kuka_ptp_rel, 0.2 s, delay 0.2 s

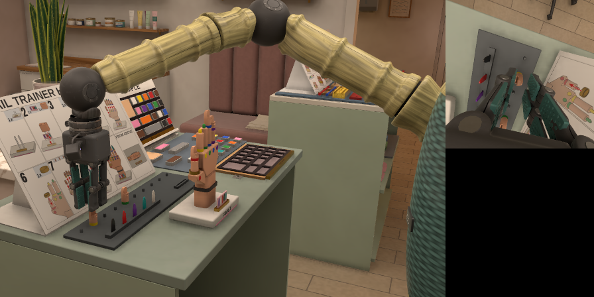R joints 118 12 57 78 -56 -73 -29, 841 50 68, -1 0 -100, 99 -15 -1, 22. Torso joints 507. Camera 367 899 481, 21 -93 -30, -97 -23 2

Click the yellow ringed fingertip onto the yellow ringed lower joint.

PTP_REL {A1 -0.43, A2 0.08, A3 0.35, A4 0.08, A5 -0.57, A6 -0.03, A7 0.22}
